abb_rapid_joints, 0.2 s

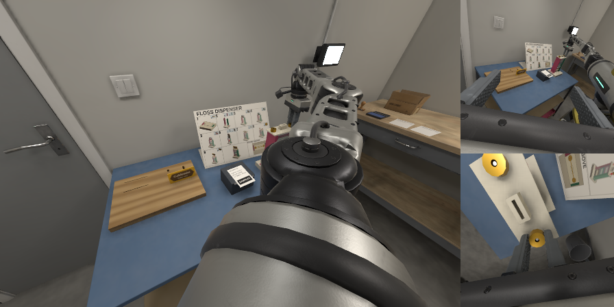R joints 84 104 -79 36 -94 94 -107, 83 -791 244, -1 0 -100, 62 -78 0, 23. L joints 41 54 6 102 -44 89 -32, 375 247 496, 7 -98 -16, -99 -8 7, 110. Torso joints 470. Base. Head -66 37. Camera 75 -79 558, 33 -73 -60, -91 -41 0
T_ROB_R: MoveAbsJ [84.1,104.1,-79.3,35.6,-93.6,94.0,-106.9], vmax, fine, tool0;
T_ROB_R: g_MoveTo 23.1;
T_ROB_L: MoveAbsJ [41.1,54.4,6.2,101.8,-44.4,89.1,-31.9], vmax, fine, tool0;
T_ROB_L: g_MoveTo 110.0;
Set_torso [470.2];
Set_base [0.0,0.0,0.0];
Set_head [-65.9,36.8];

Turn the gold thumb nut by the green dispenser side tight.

T_ROB_R: MoveAbsJ [88.1,103.7,-80.1,35.2,-96.7,94.9,-85.1], vmax, fine, tool0;
T_ROB_R: g_MoveTo 17.7;
T_ROB_L: MoveAbsJ [41.0,54.4,6.2,101.9,-44.5,89.1,-32.0], vmax, fine, tool0;
Set_base [-0.2,0.0,0.0];
Set_head [-65.7,36.8];
